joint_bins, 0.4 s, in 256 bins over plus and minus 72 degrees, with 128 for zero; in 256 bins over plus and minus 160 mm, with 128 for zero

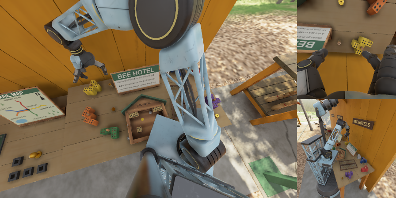R joints -54 35 29 84 -17 65 -40, 271 708 225, -2 1 -100, -58 81 2, 106, tips 0 -70 176, 30 119 162, 0 60 178, -30 119 162. Torso joints 451. Base. Camera -3 224 759, 39 14 -91, 34 -94 0

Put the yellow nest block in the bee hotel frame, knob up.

123 146 132 111 120 130 105 128 128 135 128 128 128 128 128 117 128 128 128 128 128 128 128 128
